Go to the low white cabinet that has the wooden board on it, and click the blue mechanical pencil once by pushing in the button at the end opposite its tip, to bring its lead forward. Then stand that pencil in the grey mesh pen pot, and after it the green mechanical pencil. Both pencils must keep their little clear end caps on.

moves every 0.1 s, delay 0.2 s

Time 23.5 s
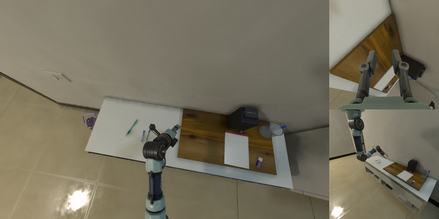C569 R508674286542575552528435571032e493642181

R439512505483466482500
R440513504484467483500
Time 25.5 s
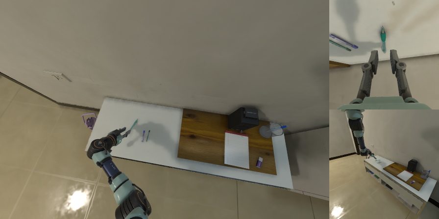C569 R438703289531579553413500550025e472637206

R499518499
R499511500
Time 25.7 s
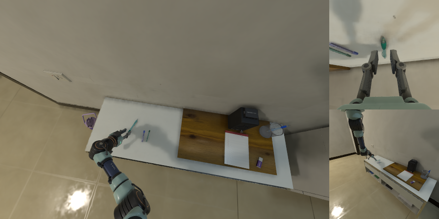C569 R437708289531579554413500550025e471637207

hold
R501501500
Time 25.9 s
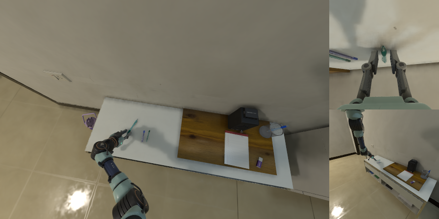C569 R437711289531579554413500550025e470636208

hold
R501501500500500500475
hold
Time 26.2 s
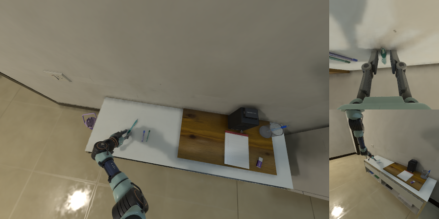C569 R437711289530579554413500549025e470636208

hold
hold
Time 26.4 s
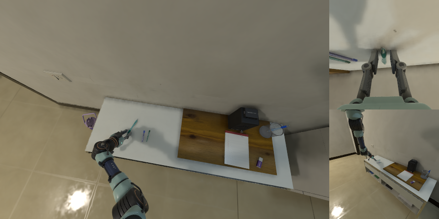C569 R437711289531579554413500550022e470636208

R500500500
hold
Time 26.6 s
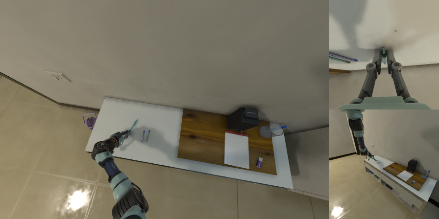C569 R437711289531579554413500549011e470636208

hold
hold
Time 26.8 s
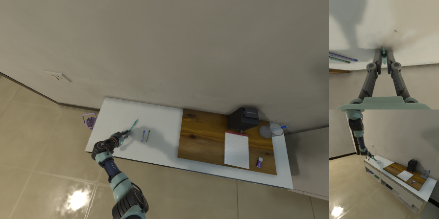C569 R437711289530579554413500549010e470636208

R501487500
R503472500
R513458499501502501500
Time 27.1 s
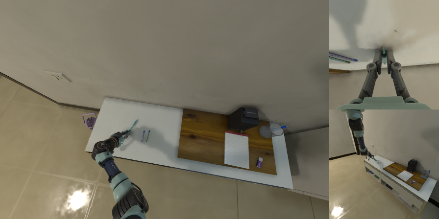C569 R437709289530579554413500549010e471637207

R524449499502505503500
R538450498505512507500
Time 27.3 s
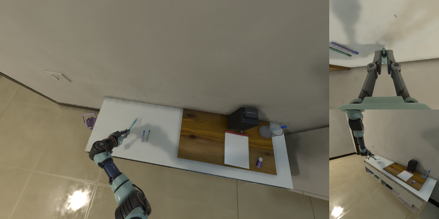C569 R439700289530579554413498550010e475638204

R547457498508520512500
R554463498510525516500
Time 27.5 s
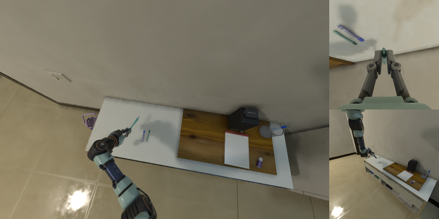C569 R447689288529579554417492556010e480640199

R558469498511526517500
R561473497512528518500
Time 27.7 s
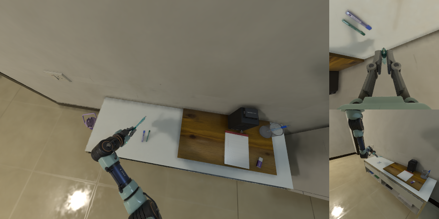C569 R458681288529579554430479568010e486641195

R561477497512530519500
R561481497513531520500
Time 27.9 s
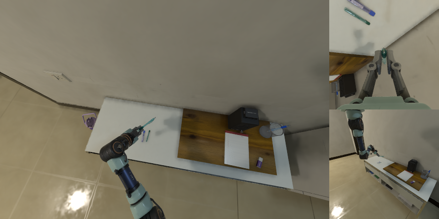C569 R471675287528579555449464578010e490642189

R562483498513532521500
R565484496513534522500
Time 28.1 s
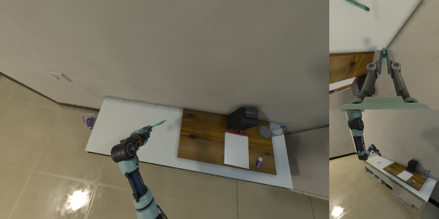C569 R483671287528578555474451583010e493642184

R564485496514534523500
R565487497514534524500
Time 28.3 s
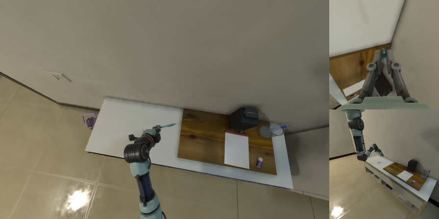C569 R497667286528578556503441581010e493642181

R564488497513533523500
R565488497513534523500
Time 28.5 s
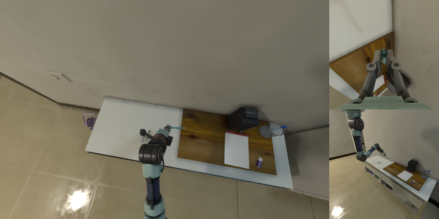C569 R511665285528578557533437570010e492642179

R564488497513533523500
R565488497513532523500
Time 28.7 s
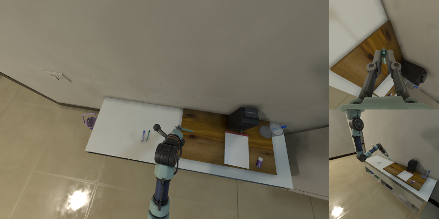C569 R524662285528577557560440553010e491642181

R565488497513532523500
R566488497512531523500
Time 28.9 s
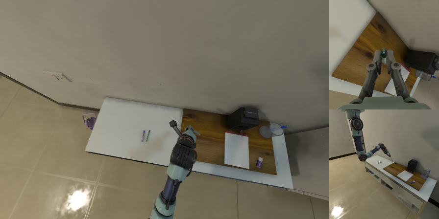C569 R538660284527577558579448532010e492642185

R565488496511529521500
R566488496510528520500
